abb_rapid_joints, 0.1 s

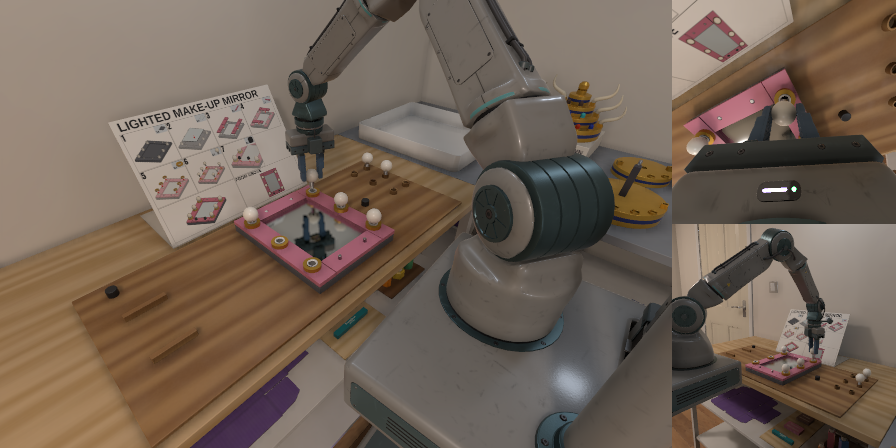R joints 36 47 25 93 -26 45 -152, 590 -176 98, 1 0 -100, -46 -89 0, 34. Torso joints 540. Base. Camera 19 410 534, 52 -62 -59, -77 -64 0
MoveAbsJ [35.7,47.3,25.1,93.2,-26.0,45.1,-152.0], vmax, fine, tool0;
g_MoveTo 33.6;
Set_torso [539.7];
Set_base [0.0,0.0,0.0];

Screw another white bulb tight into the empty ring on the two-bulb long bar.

MoveAbsJ [35.8,47.5,25.0,93.1,-26.0,44.9,-152.1], vmax, fine, tool0;
g_MoveTo 30.7;
